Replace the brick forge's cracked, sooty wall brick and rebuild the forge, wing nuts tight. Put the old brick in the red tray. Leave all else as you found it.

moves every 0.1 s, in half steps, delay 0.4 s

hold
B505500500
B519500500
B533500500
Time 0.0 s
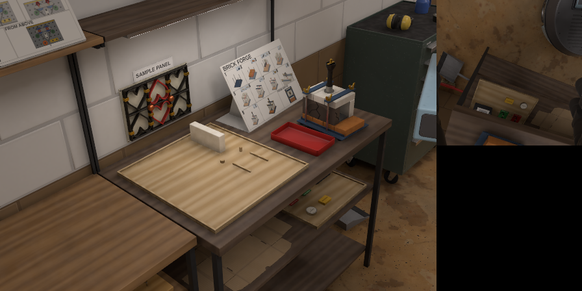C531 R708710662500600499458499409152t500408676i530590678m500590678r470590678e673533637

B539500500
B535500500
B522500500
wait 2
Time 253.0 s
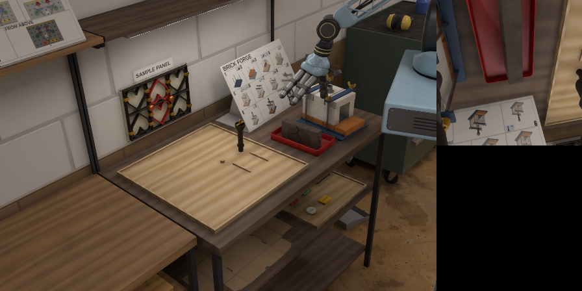C531 R574718694478598499425482436152t500409677i530624657m500591678r470625657e677582660

R523502475t500498499
R516502472
R506500471t500501501
R497498470t500503502
R488500470t500505503
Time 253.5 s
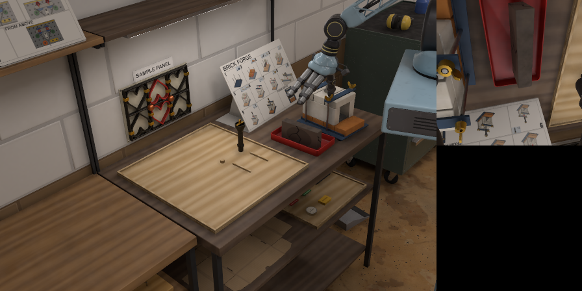C531 R582718694478598499426483436152t500404674i530624657m500591678r470625657e683580657

R482500473t500506503e489496504
R476500479t500507504e490504506
R470500485t500507503
R467500498t500507503
R467500510t500506503
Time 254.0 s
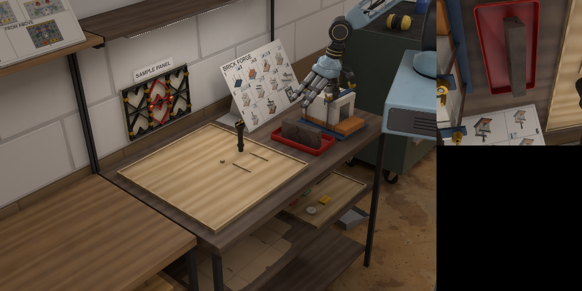C531 R583718687478598500425483436152t500402673i530624657m500591678r470625657e683577657

R476500518t500504502
R487500521t500502501
R495500515
Rt500499499
Rt500498499
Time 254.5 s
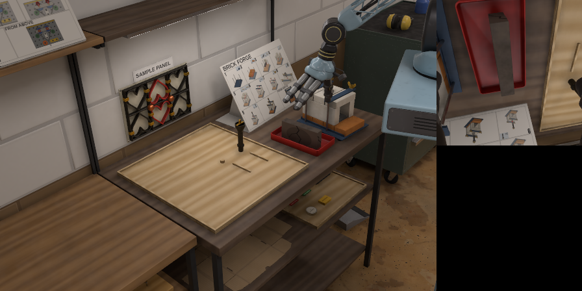C531 R575718685478598499425483437152t500409677i530624657m500591678r470625657e677578659

Rt500497499
R501496502t500496498
R501482502
R499468503t500495498e508484493
R489460513t500495498e504486495
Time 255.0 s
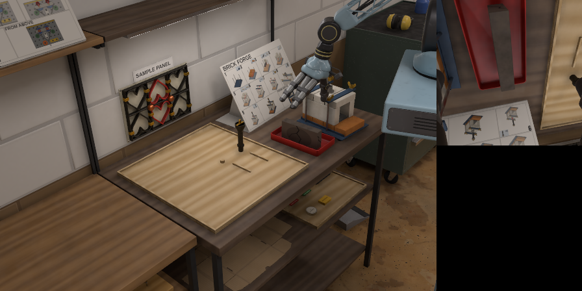C531 R574718687478598499425483437152t500411678i530624657m500591678r470625657e676579660

R475462526t500495498
R457476545t500499499
R443492562t500501500e453526522
R439500567e448538525
R443502565e448536523
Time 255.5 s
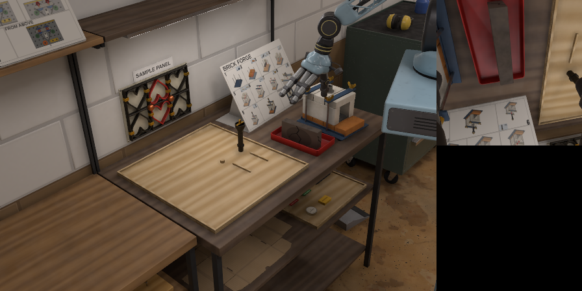C531 R573712689478598499425483436152t500407676i530624657m500591678r470625657e677576659

R454512552e455534519
R469526534
R485534518
R497532506
R501520513
